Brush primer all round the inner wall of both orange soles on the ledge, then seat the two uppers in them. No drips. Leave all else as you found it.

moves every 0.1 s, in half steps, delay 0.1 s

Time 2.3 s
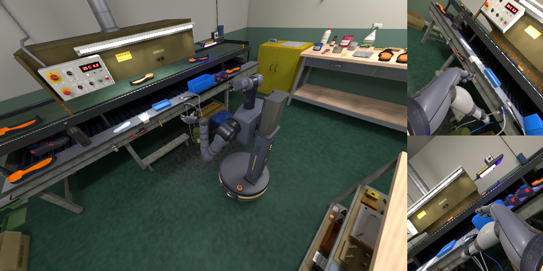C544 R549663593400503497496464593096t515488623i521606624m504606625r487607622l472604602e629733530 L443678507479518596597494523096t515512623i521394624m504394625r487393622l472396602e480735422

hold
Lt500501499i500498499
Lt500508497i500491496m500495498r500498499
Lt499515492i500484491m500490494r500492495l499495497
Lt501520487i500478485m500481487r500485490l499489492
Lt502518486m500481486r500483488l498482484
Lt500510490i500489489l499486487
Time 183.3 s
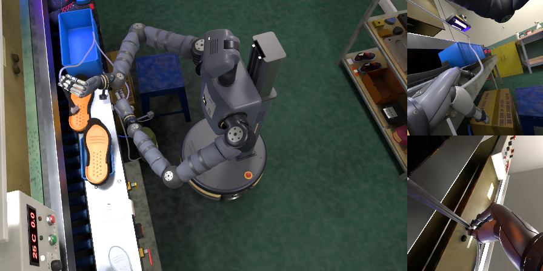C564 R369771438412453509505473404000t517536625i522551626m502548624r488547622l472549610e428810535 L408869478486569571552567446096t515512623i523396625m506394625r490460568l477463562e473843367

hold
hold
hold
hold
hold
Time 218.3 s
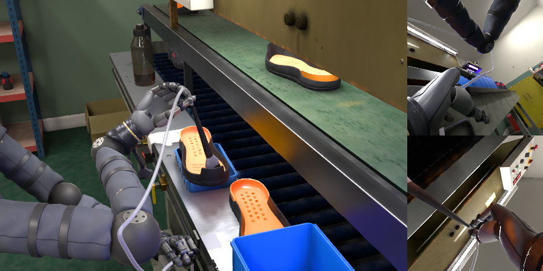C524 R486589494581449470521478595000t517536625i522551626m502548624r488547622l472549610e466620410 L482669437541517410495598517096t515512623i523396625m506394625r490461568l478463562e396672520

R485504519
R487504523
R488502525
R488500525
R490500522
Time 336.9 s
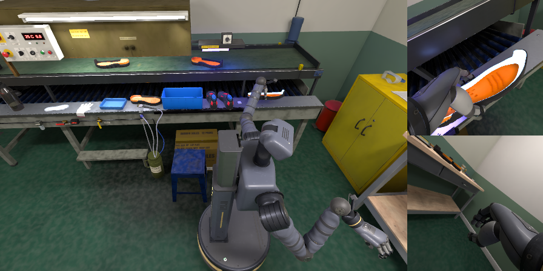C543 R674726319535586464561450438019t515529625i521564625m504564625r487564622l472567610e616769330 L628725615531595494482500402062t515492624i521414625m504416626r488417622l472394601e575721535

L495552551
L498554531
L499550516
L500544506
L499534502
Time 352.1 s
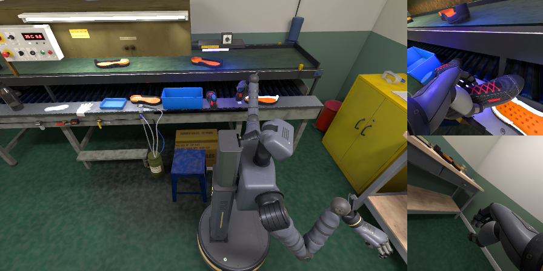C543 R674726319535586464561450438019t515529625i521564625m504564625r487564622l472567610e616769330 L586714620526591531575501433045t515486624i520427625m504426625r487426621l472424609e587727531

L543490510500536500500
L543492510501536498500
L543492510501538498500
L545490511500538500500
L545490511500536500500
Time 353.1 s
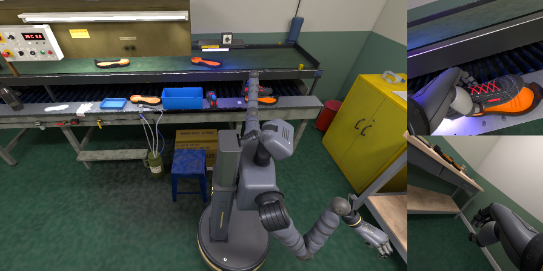C543 R674726319535586464560450438019t515529625i521564625m504564625r487564622l472567610e616769330 L613713627539592503508500400045t515486624i520427625m504426625r487426621l472424609e583711536

L531492508501522498500
L513494505501512498500
L502494501
hold
hold
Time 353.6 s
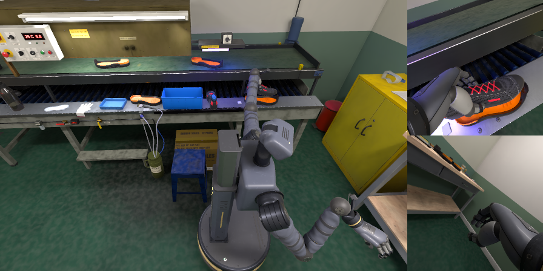C543 R674726319535586464561450438019t515529625i521564625m504564625r487564622l472567610e616769330 L619712629539592498494500400045t515486624i520427625m504426625r487426621l472424609e580705536

hold
hold
hold
L498492493
hold
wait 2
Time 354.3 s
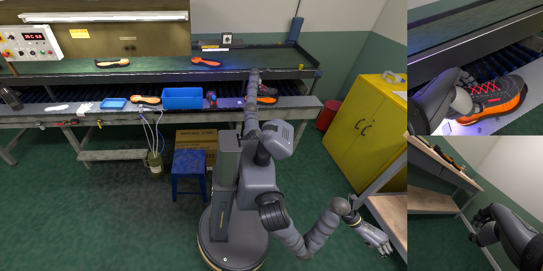C543 R674726319535586464561450438019t515529625i521564625m504564625r487564622l472567610e616769330 L619712629539592498494500400045t515486624i520427625m504426625r487426621l472424609e581705536

L503514497
L507532498
L511544498
L511544498
L510538497
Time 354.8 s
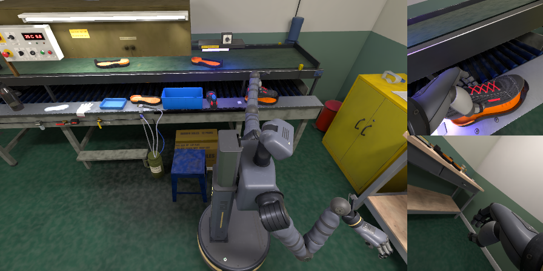C543 R674726319535586464561450438019t515529625i521564625m504564625r487564622l472567610e616769330 L621720629539592498494500400045t515486624i520427625m504426625r487426621l472424609e584713535

L506530496
L501524496
L499520497
L498514499
L499510497
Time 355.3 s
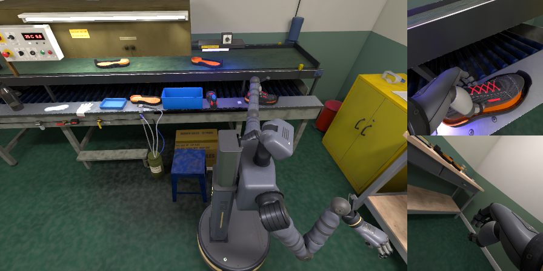C543 R674726319535586464561450438019t515529625i521564625m504564625r487564622l472567610e616769330 L622729628539592498494500400045t515486624i520427625m504426625r487426621l472424609e586718534

L499504497
hold
L500504500
hold
L500506500t500487499i500506499m500503499r500500501
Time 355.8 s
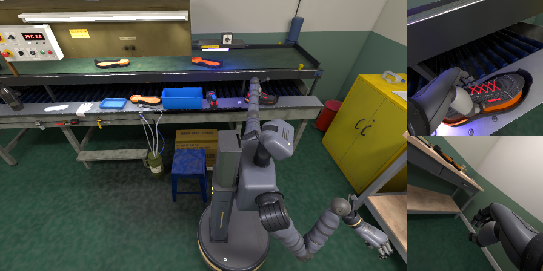C543 R674726319535587464560450438019t515529625i521564625m504564625r487564622l472567610e616769330 L622730628539592498494501400044t516487624i520427625m504427625r487427621l472424609e586719533

Lt500496500i500502500m500501500r500500501
Lt500501500i500499500m500499500r500499500l500499500
Lt500502500i500498500m500498500r500498499l500497500
Lt500502500i500496500m500496500r500496499l500496500
Lt499503500i500496500m500495500r500495500l500495500
Lt499510499i500486500m500487500r500486501l500490500
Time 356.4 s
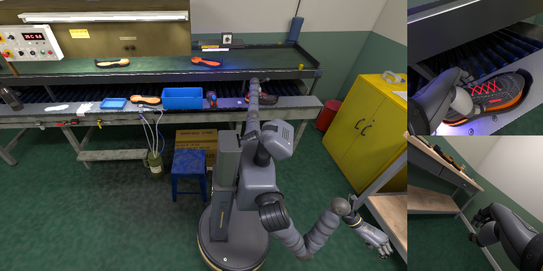C543 R674726319535587464561450438019t515529625i521564625m504564625r487564622l472567610e616769330 L622731628539592498494500400053t516491624i521423625m504423625r487423621l472420609e586720533

Lt499513499i500485500m500486500r500485501l500489499
Lt499507500
Lt500501500l500494498
Lm500498500
Lt500498500
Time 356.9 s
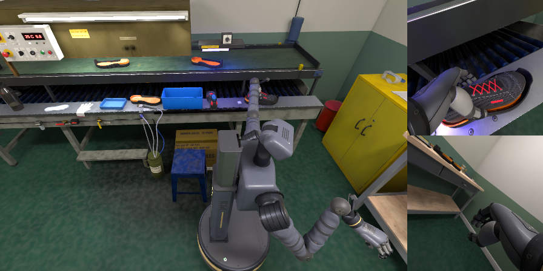C543 R674726319535587464561450438019t515529625i521564625m504564625r487564622l472567610e616769330 L622731628539592498494500400076t515500624i521409625m504409625r487408622l472407608e586719533

hold
hold
hold
L502502501
L501504503
L501502503
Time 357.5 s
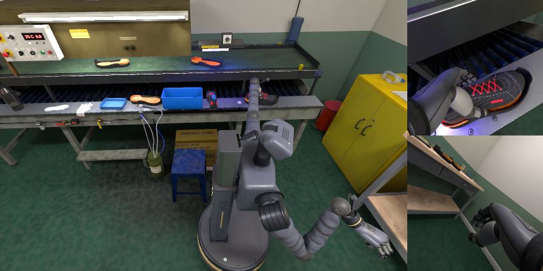C543 R674726319535587464560450438019t515529625i521564625m504564625r487564622l472567610e616769330 L622731628539592498494500400075t515499624i521409625m504408625r487408622l472406607e586720533

hold
hold
hold
L491478501
L478452501
L468424502
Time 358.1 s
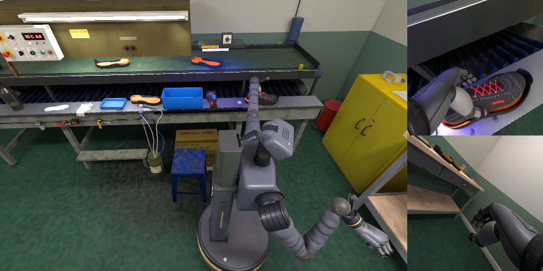C543 R674726319535587464561450438019t515529625i521564625m504564625r487564622l472567610e616769330 L621728629539592498494500400075t515499624i521409625m504408625r487408622l472406607e586718534

L464410500
L464418500
L470440500
L485468501
hold
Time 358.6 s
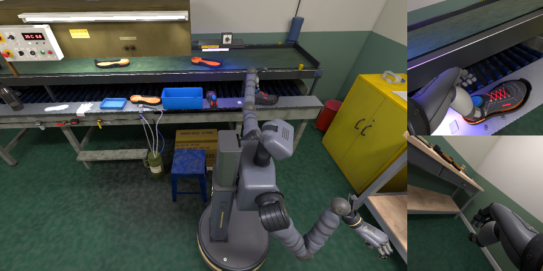C543 R674726319535586464560450438019t515529625i521564625m504564625r487564622l472567610e616769330 L612708629539592498495500400075t515499624i521409625m504408625r487408622l472406607e576702537

hold
L500500500
hold
hold
L494492487502496501500
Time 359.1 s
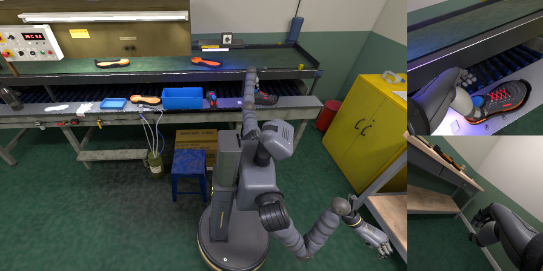C543 R674726319535587464560450438019t515529625i521564625m504564625r487564622l472567610e616769330 L612708629540592498494500400075t515499624i521409625m504408625r487408622l472406607e576702537

L482488473502488501500
L469488462500478500500
L455480447500470500500
L443476436500464500500
L437478436498462499500
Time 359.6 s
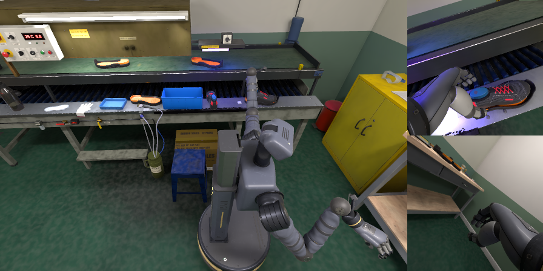C543 R674726319535587464560450438019t515529625i521564625m504564625r487564622l472567610e616769330 L604704619540592507513502401075t515499624i521409625m504408625r487408622l472406607e584714535

L436482445498462499500
L434486457500462500500
L433494469500462500500
L428500482500462500500
L427504492500462500500
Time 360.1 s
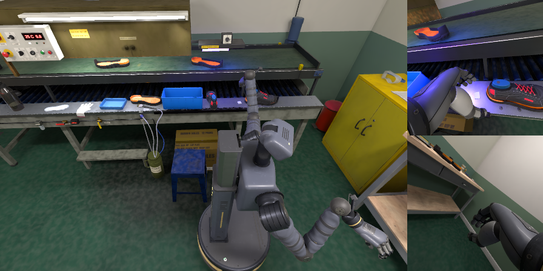C543 R674726319535587464561450438019t515529625i521564625m504564625r487564622l472567610e616769330 L586700608536591521547502412075t515499624i521409625m504408625r487408622l472406607e588723532

L427508498500462500500
L427510503500462500500
L429512505501462498500
L429512505501460498500e487504502
L430510506500460500500
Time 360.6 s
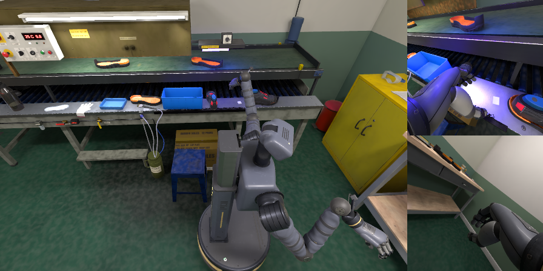C543 R674726319535587464561450438019t515529625i521564625m504564625r487564622l472567610e616769330 L565703609528590534576501434075t515499624i521409625m504408625r487408622l472406607e587725532

L430510506500462500500
L430512506502462501500
L430512506502462501500
L430510508500462500500
L430510508500462500500
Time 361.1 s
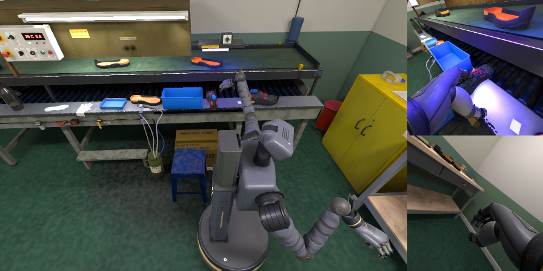C543 R674726319535587464561450438019t515529625i521564625m504564625r487564622l472567610e616769330 L546706611514590542594501466075t515499624i521409625m504408625r487408622l472406607e584724533

L430512506502462501500
L430512506503462499500
L428512507501462498500
L430510508500464500500
L443508506502472501500
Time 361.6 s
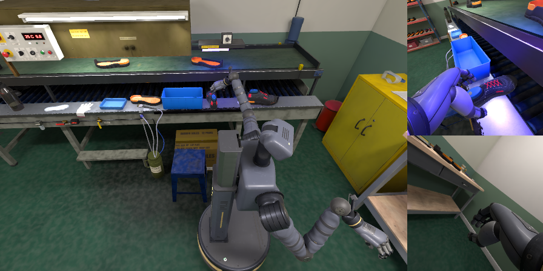C543 R674726319535587464561450438019t515529625i521564625m504564625r487564622l472567610e616769330 L523709614498589545600500505075t515499624i521409625m504408625r487408622l472406607e578717535

L461506504502480501500
L480502502
L496500501
hold
hold
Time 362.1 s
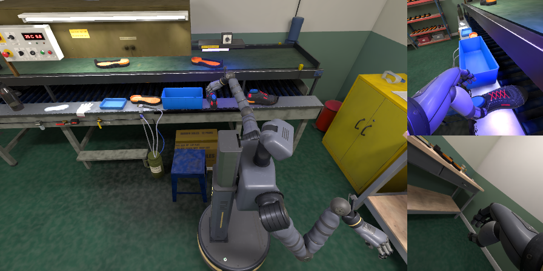C543 R674726319535587464561450438019t515529625i521564625m504564625r487564622l472567610e616769330 L518710614494589545599500514075t515499624i521409625m504408625r487408622l472406607e576714536

hold
L499518510498498499500
L497538522496498499500
L495550528494498498500
L494554530
L497554528497500501500
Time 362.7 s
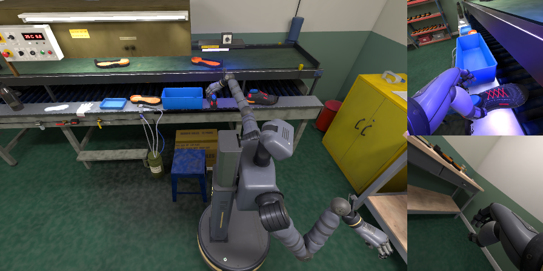C543 R674726319535587464561450438019t515529625i521564625m504564625r487564622l472567610e616769330 L517717618494590543599500515075t515499624i521409625m504408625r487408622l472406607e575713536

L498550525
L497546522500500500500
L495544520
L497536516
L498526512
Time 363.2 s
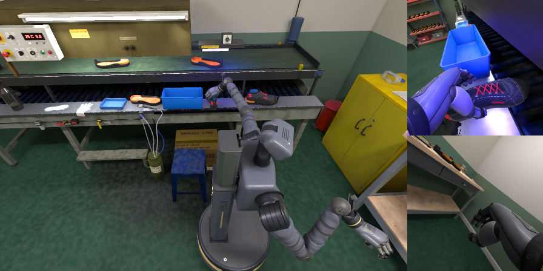C543 R674726319535587464561450438019t515529625i521564625m504564625r487564622l472567610e616769330 L516731625494591542599500515075t515499624i521409625m504408625r487408622l472406607e574712537

L500514506
hold
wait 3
L498500499
hold
hold
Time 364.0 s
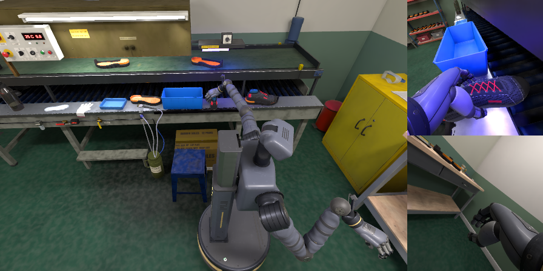C543 R674726319535587464561450438019t515529625i521564625m504564625r487564622l472567610e616769330 L516735626494591542599500515075t515499624i521409625m504408625r487408622l472406607e573712537

hold
Lt500493500i500505500m500505500r500505500l500504502
hold
Li500505500m500505500
Lt500494500i500505500m500505500r500505500l500506501
Lt500499500i500505500m500505500r500505500
